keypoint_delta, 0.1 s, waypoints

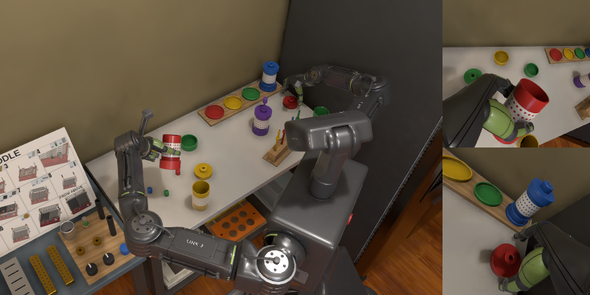R 370 1266 1413, -1 100 0, -57 0 82, 84, tips 15 -3 124, 24 95 127, 6 98 125, -10 41 65, -22 39 60. L -110 1100 935, 78 61 14, 51 -48 -71, 50, tips 22 -11 125, 22 -77 125, 4 -76 125, -10 -43 56, -22 -42 51. Base. Camera 2148, 4 75 66, 100 -5 0

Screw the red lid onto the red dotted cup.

R500520499495499507504499494t500506500i500504498m500495500r500500500l500501499 L499500500493506510508492489t501439471i498533489m501528488r500500500l501500501 B500500500
